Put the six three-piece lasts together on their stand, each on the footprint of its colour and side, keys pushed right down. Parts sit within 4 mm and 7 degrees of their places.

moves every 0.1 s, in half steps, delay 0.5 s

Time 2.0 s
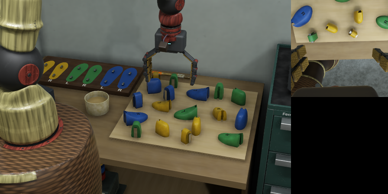C533 R515705590499600500596501473132e462556547

R569478545500488500500
R587488560500482500500
R596498565502478498460
R598504565502478498460
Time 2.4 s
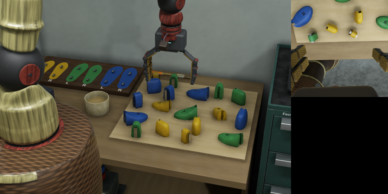C533 R515703592499600500596501473132e462556546

R598506565502478498460
R595512563502478498461
R589518560503478496500
R576524552503482496500
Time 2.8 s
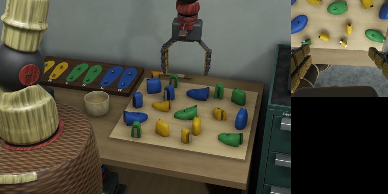C533 R532701603498600499599501485111e471562553

R559528540501488496500
R533526523
R513520510
R500508502502500498500
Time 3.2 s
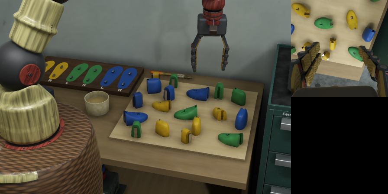C533 R552704616498600500600502500074e484576562

hold
hold
hold
hold
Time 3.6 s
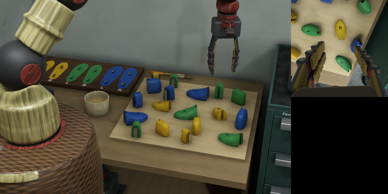C533 R562710622499600499600501506063e490586566

hold
R496494497
R494492497
hold
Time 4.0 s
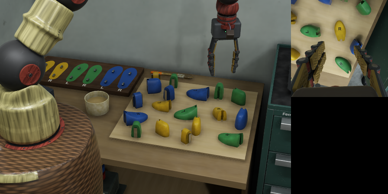C533 R561710622499600500600501506063e490587566

hold
hold
R498498498
R498508498e505524505
R498524498e505540505
